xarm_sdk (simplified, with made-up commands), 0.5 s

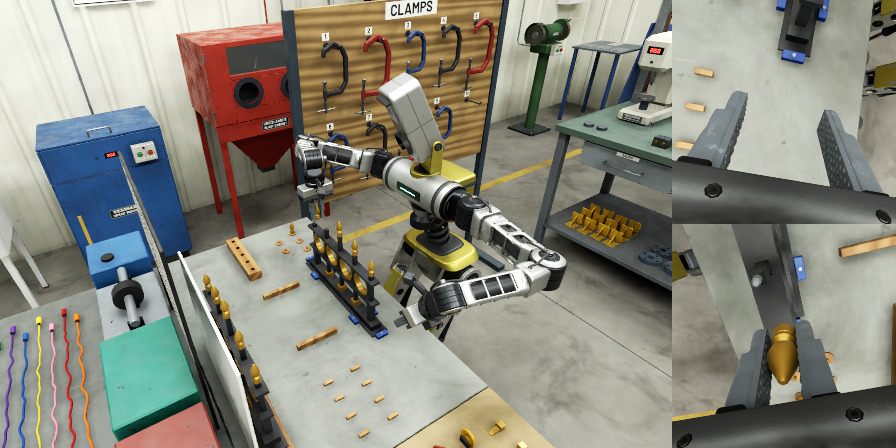R 376 -160 267, 0 0 -100, 100 -2 0, 19. L 394 347 206, -1 -61 -79, -100 2 0, 55. Base. Camera 955 956 1019, -43 -73 -53, -85 53 -4
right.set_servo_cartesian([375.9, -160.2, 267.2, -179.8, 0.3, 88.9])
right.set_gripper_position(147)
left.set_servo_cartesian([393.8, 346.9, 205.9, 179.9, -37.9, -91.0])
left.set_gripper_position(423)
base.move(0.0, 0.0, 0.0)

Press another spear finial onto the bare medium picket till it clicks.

right.set_servo_cartesian([365.2, -121.3, 269.5, -179.7, -0.1, 88.9])
right.set_gripper_position(0)
left.set_servo_cartesian([393.7, 346.9, 205.9, 179.9, -37.9, -91.0])
base.move(-0.2, 0.0, 0.0)
